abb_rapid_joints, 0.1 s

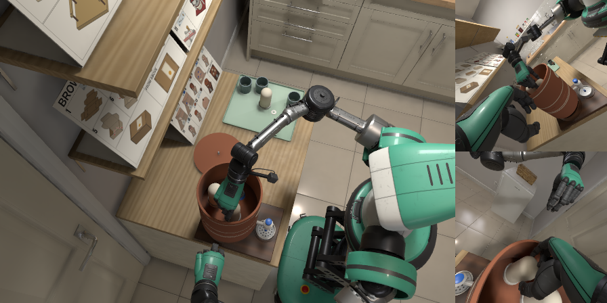R joints 104 16 -84 78 109 -66 -17, 483 104 322, 0 -2 -100, 18 98 -2, 36, tips 15 11 124, 15 82 126, 7 44 73, -10 41 63, -22 39 58. L joints 69 56 -25 81 114 -100 -60, 485 297 390, 19 -25 -95, -4 97 -26, 24, tips 15 -27 124, 23 -67 125, 6 -66 125, -10 -40 66, -22 -40 59. Torso joints 316. Base. Camera 382 484 1556, 13 -42 -90, -96 -29 0
T_ROB_R: MoveAbsJ [104.0,15.9,-84.2,78.3,108.7,-65.9,-17.5], vmax, fine, tool0;
T_ROB_R: g_MoveTo 36.4;
T_ROB_R: Set_thumb [15.5,11.5,124.2];
T_ROB_R: Set_index [15.1,82.2,125.7];
T_ROB_R: Set_middle [6.6,43.6,73.3];
T_ROB_R: Set_ring [-9.8,41.0,63.0];
T_ROB_R: Set_little [-21.6,38.9,57.7];
T_ROB_L: MoveAbsJ [69.4,56.1,-25.5,80.7,113.9,-99.8,-59.9], vmax, fine, tool0;
T_ROB_L: g_MoveTo 24.1;
T_ROB_L: Set_thumb [14.8,-27.3,124.0];
T_ROB_L: Set_index [23.4,-66.7,125.2];
T_ROB_L: Set_middle [6.2,-66.1,125.4];
T_ROB_L: Set_ring [-10.1,-40.1,65.9];
T_ROB_L: Set_little [-21.7,-39.6,59.0];
Set_torso [315.7];
Set_base [0.0,0.0,0.0];

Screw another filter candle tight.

T_ROB_R: MoveAbsJ [99.3,6.2,-77.2,59.3,117.7,-82.9,-52.6], vmax, fine, tool0;
T_ROB_R: g_MoveTo 34.8;
T_ROB_R: Set_thumb [15.5,13.5,124.2];
T_ROB_R: Set_index [15.1,81.2,125.7];
T_ROB_R: Set_middle [6.6,43.6,73.5];
T_ROB_R: Set_ring [-9.8,40.0,66.0];
T_ROB_R: Set_little [-21.1,38.9,59.3];
T_ROB_L: MoveAbsJ [69.3,56.1,-25.5,80.6,113.9,-99.9,-60.1], vmax, fine, tool0;
T_ROB_L: g_MoveTo 23.8;
T_ROB_L: Set_thumb [15.0,-28.0,124.0];
T_ROB_L: Set_index [23.4,-66.6,125.2];
T_ROB_L: Set_middle [6.1,-66.1,125.4];
T_ROB_L: Set_ring [-10.2,-40.2,66.0];
T_ROB_L: Set_little [-21.0,-39.7,58.5];
Set_base [0.0,-0.2,0.0];
